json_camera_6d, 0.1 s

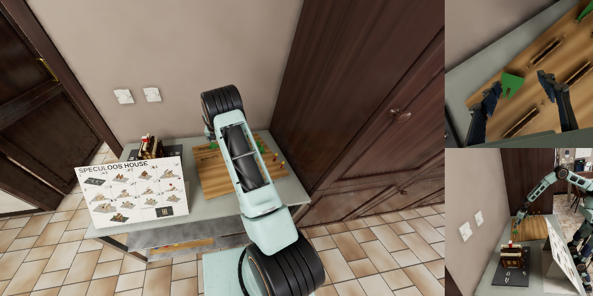R -38 -52 985, 6 32 95, 99 11 -10, 80. Base. Camera 743, 0 -72 -70
{"arm": {"position": [-0.038, -0.052, 0.985], "rotation": [0.136, -0.941, 0.309, 0.989, 0.109, -0.103], "gripper": 0.080}, "base": [0.000, 0.000, 0.000]}

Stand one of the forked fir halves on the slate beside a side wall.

{"arm": {"position": [-0.050, -0.048, 0.985], "rotation": [0.238, -0.946, 0.219, 0.961, 0.196, -0.195], "gripper": 0.080}, "base": [0.000, 0.000, 0.000]}
